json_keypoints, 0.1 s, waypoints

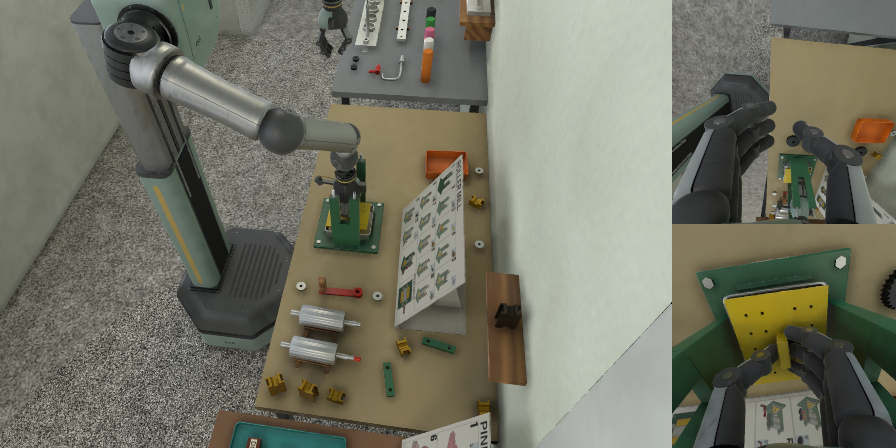R 495 -106 78, 2 3 -100, 7 100 3, 7, tips 0 -13 145, 23 10 147, 0 12 147, -23 9 147. L 391 367 323, 0 -1 -100, 100 0 0, 20, tips 0 20 145, 23 -18 147, 0 -18 147, -23 -18 147. Base. Camera 661 -1095 1277, -13 61 -78, 99 15 -5
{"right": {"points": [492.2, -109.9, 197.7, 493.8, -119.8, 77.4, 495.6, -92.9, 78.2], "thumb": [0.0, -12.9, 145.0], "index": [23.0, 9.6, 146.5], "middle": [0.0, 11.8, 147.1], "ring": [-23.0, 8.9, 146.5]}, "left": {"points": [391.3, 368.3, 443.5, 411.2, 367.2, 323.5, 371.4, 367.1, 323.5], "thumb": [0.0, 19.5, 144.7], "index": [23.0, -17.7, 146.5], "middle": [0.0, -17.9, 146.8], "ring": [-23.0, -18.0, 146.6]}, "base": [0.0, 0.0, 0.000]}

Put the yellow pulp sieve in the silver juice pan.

{"right": {"points": [494.9, -110.8, 185.0, 496.8, -117.2, 64.8, 498.1, -97.3, 65.4], "thumb": [0.0, -2.0, 140.4], "index": [23.0, 4.7, 145.0], "middle": [0.0, 3.0, 143.5], "ring": [-23.0, 5.3, 145.0]}, "left": {"points": [389.8, 367.7, 443.5, 411.8, 366.9, 323.7, 370.9, 366.8, 323.2], "thumb": [0.0, 19.6, 144.6], "index": [23.0, -17.8, 146.5], "middle": [0.0, -18.0, 146.7], "ring": [-23.0, -17.4, 146.7]}, "base": [-0.4, 0.2, 0.000]}
